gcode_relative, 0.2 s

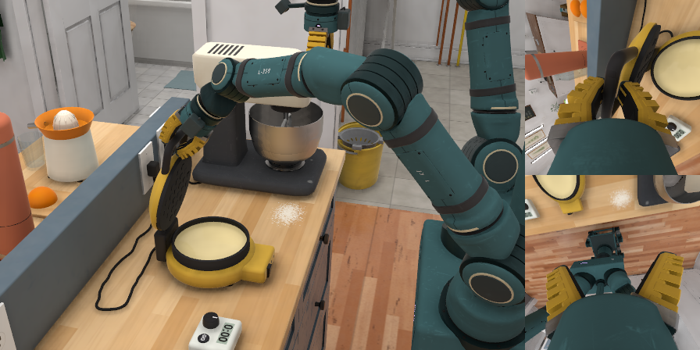R 438 -157 431, 0 0 -100, 0 -100 0, 87. L 693 32 294, 66 0 -75, -75 0 -66, 18. Camera 229 1070 854, 23 -84 -49, -97 -26 0

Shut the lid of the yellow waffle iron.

T2 G91 G1 X-44.1 Y0.3 Z-14.6 A0.3 B-1.5 C0.0 S16.2
